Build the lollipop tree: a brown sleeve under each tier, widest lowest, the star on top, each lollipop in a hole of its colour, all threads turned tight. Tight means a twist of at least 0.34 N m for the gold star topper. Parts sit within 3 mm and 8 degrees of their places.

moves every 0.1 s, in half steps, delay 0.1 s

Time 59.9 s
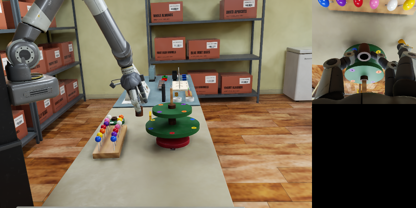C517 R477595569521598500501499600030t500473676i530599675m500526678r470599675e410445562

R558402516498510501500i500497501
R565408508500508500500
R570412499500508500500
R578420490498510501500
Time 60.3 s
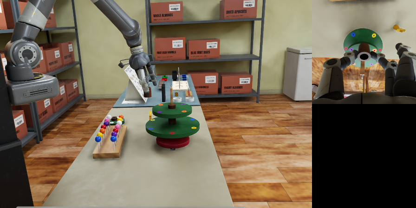C517 R489574573521598499508499600030t500473676i530596676m500526678r470597676e402441563

R586430487499510498500
R584450488499508498500
R578466490500506500500
R558484496
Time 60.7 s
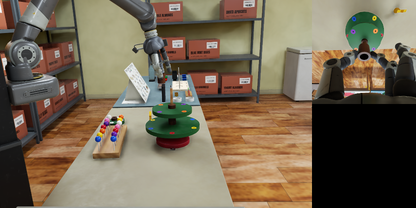C517 R507558571520598497515500599030t500473676i530595676m500526678r470597676e407443563

R537496502
R515500503
hold
hold
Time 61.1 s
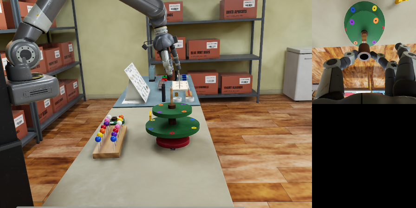C517 R516556571520598497517500599030t500473676i530595676m500526678r470597676e413447564

R500498500
hold
hold
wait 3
R502514499
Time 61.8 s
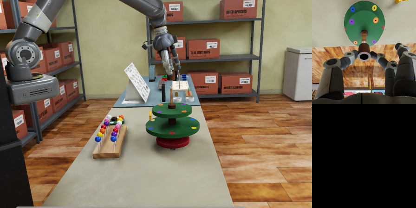C517 R516556571520598497517500599030t500473676i530595676m500526678r470597676e413447564

R500526497502500499500
R500534497
R502534499502500499500
R498532501
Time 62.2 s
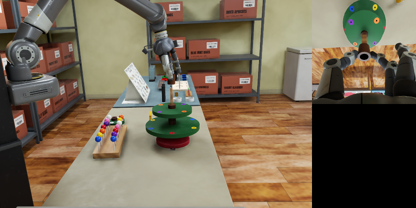C517 R517562570521598497517499599030t500473676i530595676m500526678r470597676e415448564

R498528501
R500528500
R500532500
R500550500
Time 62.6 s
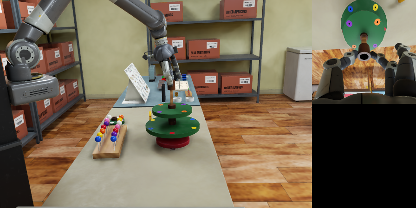C517 R517568571521598498517499599030t500473676i530595676m500526678r470597676e417450565

R499568498e524526514
R499570498
R500558500
R500538500
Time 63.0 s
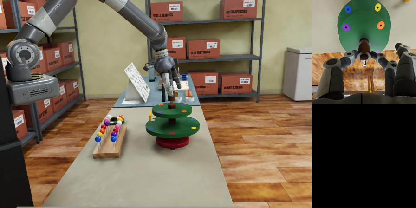C517 R517583570521598498517499599030t500473676i530595676m500526678r470597676e422455567

R498520501
R500508500
R499502498
hold
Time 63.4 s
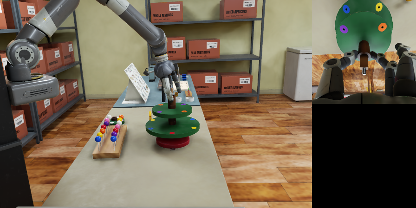C517 R517587570521598498517499599029t500473676i530595676m500526678r470597676e425458568

hold
Rt500511497i500499500m500483495
Rt500504499i500499500m500494498
Rt500499500i500501500m500501500
Rt500498500i500501500m500502500
Rt500496500m500503500
R498502501t500496500m500503500
R485498504t500487500i500514492m500512500r500513492
R469494509t500489500i500517491m500510500r500520488
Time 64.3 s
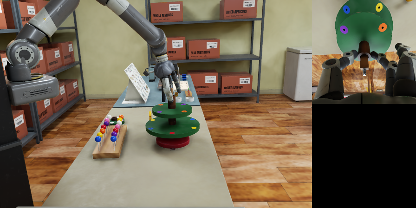C517 R516587570521598498517499599037t500469676i530596676m500529678r470597676e425458568

R443494524i500520488r500520487
R419500540i500516489r500515489
R408510554i500510492
R403518565i500508493r500503497
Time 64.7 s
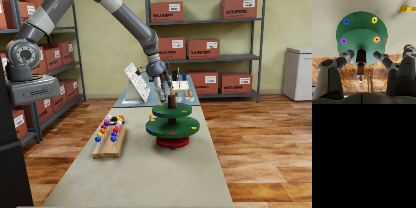C517 R504586575521598498517498599057t500459676i530616664m500539678r470617664e417452570

R405526573r500505496
R409530575i500505496r500503497e452498552
R412534576
R414538579498500501500r500506495
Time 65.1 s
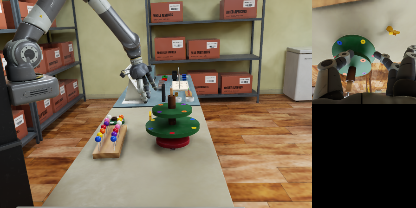C517 R483592591522598498517498599057t500459676i530621660m500539678r470619662e405449578

R416542578
R418542581
R421544581
R423546580
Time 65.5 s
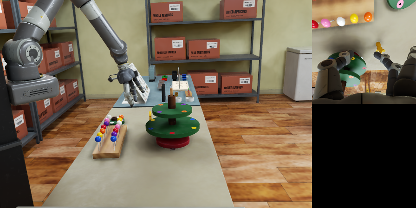C517 R464601609521598497517499599057t500459676i530625657m500539678r470625657e395453591

R424548582
R424550582
R427552582
R430554579e447554556
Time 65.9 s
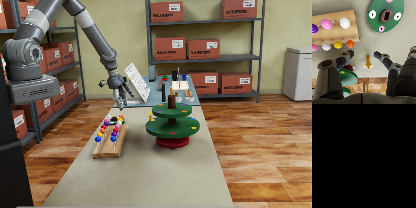C517 R447612627521598497517500599057t500459676i530625657m500539678r470625657e385461604

R437556572
R447554562500500500500
R466542541
R482530522
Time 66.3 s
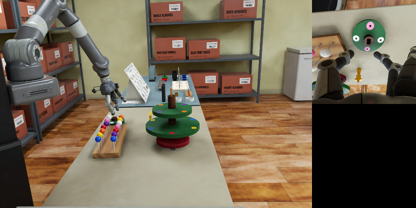C517 R433624643521598496517500598057t500459676i530625657m500539678r470625657e374473616

R493514508501498502500
hold
R502500499
hold
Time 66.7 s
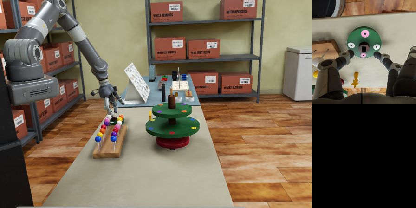C517 R430628646521598496517500599057t500459676i530625657m500539678r470625657e373477618

hold
hold
R500512500t500505500m500495500
R500526500
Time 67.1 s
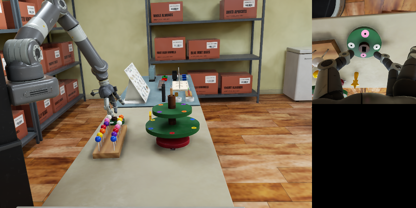C517 R430628646521598497517500599057t500459676i530625657m500539678r470625657e374477618

R502534499t500505500m500495500
R503530500t500505500m500495500
R502518499501502502500t500505500m500495500
Rt500505500m500495500
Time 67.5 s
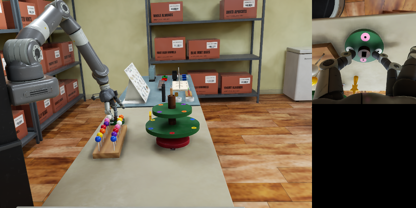C517 R431635646520598496517500599046t500464676i530625657m500533678r470625657e375482621

Rt500505500m500495500
Rt500505500m500495500
Rt500505500m500495500
Rt500505500m500501500
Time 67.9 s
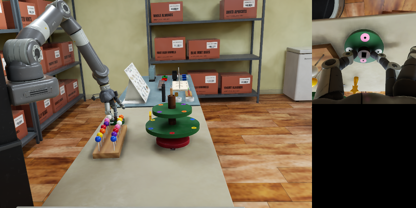C517 R431635646520598497518500598036t500469676i530625657m500528678r470625657e376482621

Rt500508498i500497502m500487496r500498502
Rt500516494i500494505m500473490r500495505
Rt500522491i500493506m500462483r500492506
Rt500522491i500492506m500464484r500492507
R500496500t500523491i500492506m500463484r500492506
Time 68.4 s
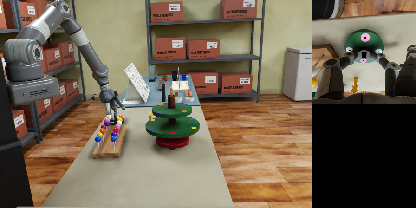C517 R431635646520598497518500598032t500472675i530619662m500527678r470618662e376482621

R502484499i500492506r500492506
R506468495i500492505r500492506
R516444485500508500500i500492505r500497502
R527422476500520500500i500492505
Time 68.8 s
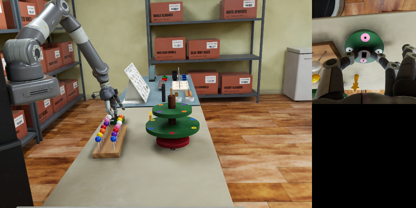C517 R432630645520598496518500598031t500472675i530609669m500527678r470607671e376479619

R540410467500528500500i500492505
R551406458500532500500i500492505r500499500
R556408452499536498500e493456468
R559410449497536500500i500496502r500497502e494464472
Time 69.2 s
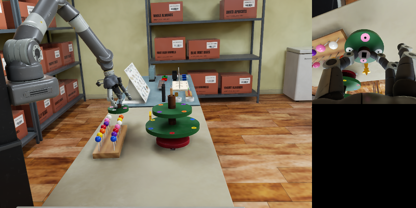C517 R441610637519598493539499592031t500472675i530600674m500527678r470607671e375467611

R561412448498536501500r500495503e504468472
R565416447500536500500
R569420442499536498500i500499500r500498501
R569422442497536500500i500499500r500498501
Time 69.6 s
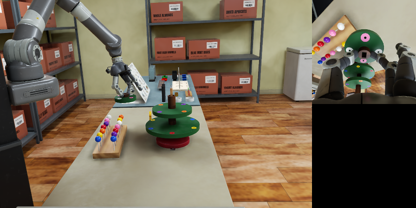C517 R455591625516598488563499577031t500472675i530597676m500527678r470602673e376459604

R570426441498536501500
R572430439500536500500i500498500
R575434437499536498500
R577436436497536500500
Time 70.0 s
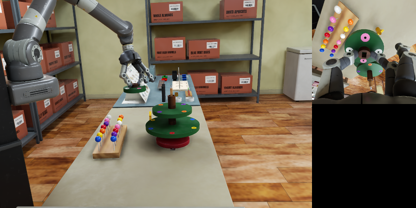C517 R471575611512598484582499557031t500472675i530595676m500527678r470601674e382455599

R578442434498534501500e544510494
R580446430500534500500
R582450429500536500500
R583456428499536498500
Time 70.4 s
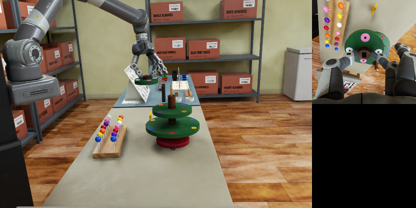C517 R488562596506598481595500532031t500472675i530594676m500527678r470601674e392456596

R585468427499534498500
R585476427500534500500
R582484429500532500500e579542484
R572494437499526498500
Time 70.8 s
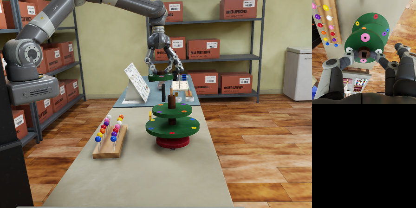C517 R507555580500598480600501505031t500472675i530594676m500527678r470601674e409462593

R550500456499514498500
R529502475
R511500489500500497500
hold
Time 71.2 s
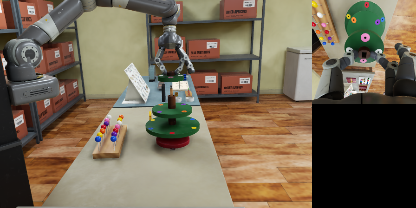C517 R517556571499598479600501496031t500472675i530594676m500527678r470601674e421469589

R500498500
hold
hold
hold
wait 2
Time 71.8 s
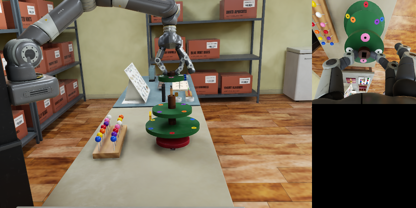C517 R517556571499598479600500496031t500472675i530594676m500527678r470601674e421469589

hold
R498512501
R497524502
R498532501503502500500
R499532498
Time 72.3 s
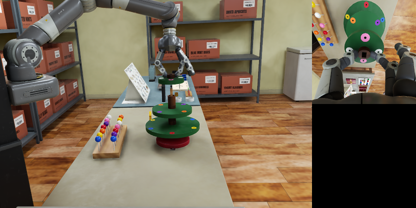C517 R517559571499598480600500496031t500472675i530594676m500527678r470601674e421470590

R499528498
R500524500
R500526500
R499528498
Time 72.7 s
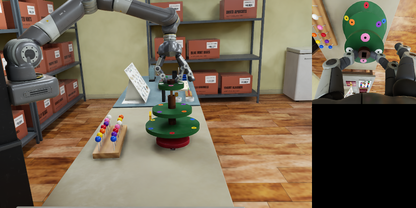C517 R517566571499598480600500495031t500472675i530594676m500527678r470601674e422472591

R499534498
R498538501
R498530501e506516511
R500516500
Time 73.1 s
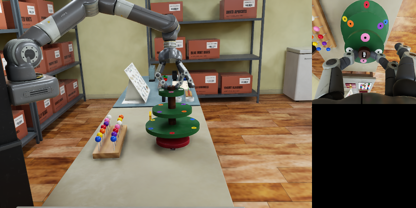C517 R517574571499598480600500495031t500472675i530594676m500527678r470601674e424475592

R500506500
hold
hold
Rt500512497m500481494
Rt500501500m500499500
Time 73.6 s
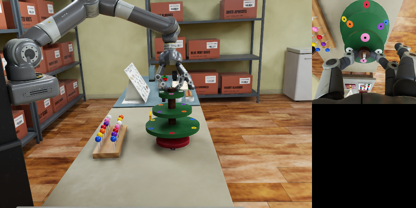C517 R517575571499598481600500495031t500472675i530594676m500527678r470601674e424476593

Rt500498500m500501500
Rt500497500m500502500
Rt500496500m500503500
R500502503t500493500i500509496m500507500r500507496
R498500514t500492500i500519490m500508500r500514491
R496496531t500491500i500518490m500508500r500514491
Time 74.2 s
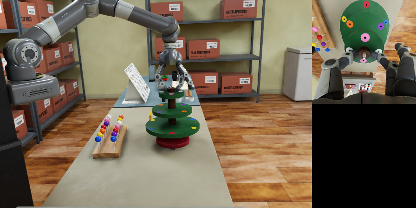C517 R517575571499598481600500495040t500468676i530596675m500531678r470602674e424476593

R487496558i500516490m500504500r500512491
R475500582503498500500t500499500i500513491m500499500r500510492
R462512598507498499500i500511492m500498500r500509493
R453522600507498499500t500502500i500507494r500507494
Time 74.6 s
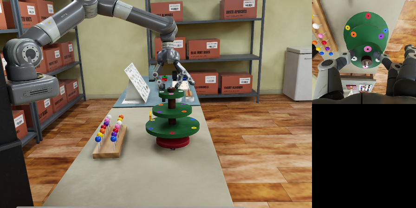C517 R514575583499598481600500495054t500460676i530617663m500538678r470618663e420476596

R448534596507498499500e460506536
R445548593510498500500e461510535
R446562584510496500500i500504497r500503497e469514532
R449572575510496500500r500503497e475518530
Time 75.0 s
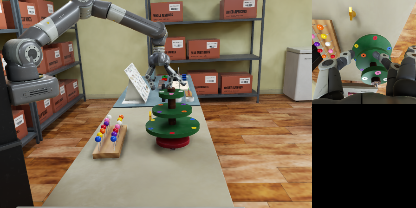C517 R502582605500599487600500497051t500462676i530621660m500536678r470622659e411477604

R455584565510498500500i500503497e484524525
R460594556510498500500e493532523
R470602543510498500500e503540520
R476606531510498500500e511546517
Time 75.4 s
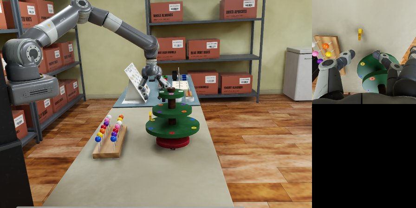C517 R492601621500600494600500499051t500462676i530625657m500536678r470622659e408483610

R483604521509498498500e520550513
R491594512e519550511
R498566504e515538506
R500540500503500500500e511524501
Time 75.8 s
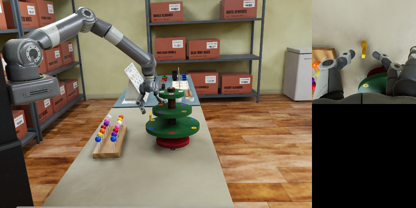C517 R488624626500600499600500501051t500462676i530625657m500536678r470622659e411495614

R500516500
hold
R499500498
hold
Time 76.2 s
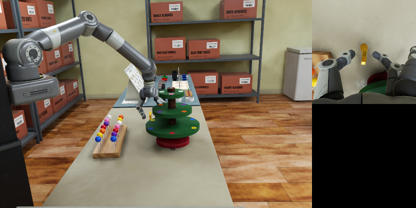C517 R488629627500600500600500501051t500462676i530625657m500536678r470622659e412498614

hold
hold
R500508500t500505500m500495500r500503497
R502520499
R502536499m500495500
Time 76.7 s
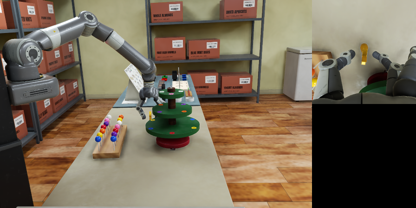C517 R488630626500600500600500501049t500462676i530625657m500535678r470622659e412498614

R500544500t500505500m500495500r500503497
R500538500t500505500m500495500
R500524500m500495500
R500512500t500505500m500495500
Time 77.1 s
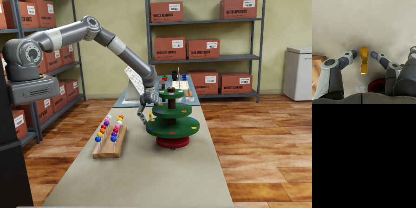C517 R488638626500600500600500501037t500468676i530625657m500529678r470621660e415504615

Rt500505500m500495500
Rm500495500
Rt500504500m500495500
Rt500504498i500499501m500492497r500503497
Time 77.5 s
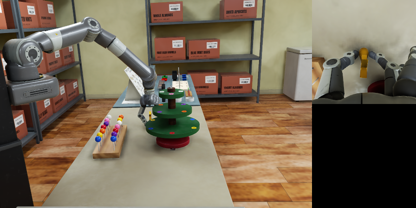C517 R488640626500600500600500500028t500473676i530625657m500524678r470621660e415505615

Rt500515494i500494505m500477490r500500499
Rt500525489i500493506m500463481r500496503
Rt500527488i500492506m500461479r500494505
R499496498t500527489i500492506m500461480r500494504
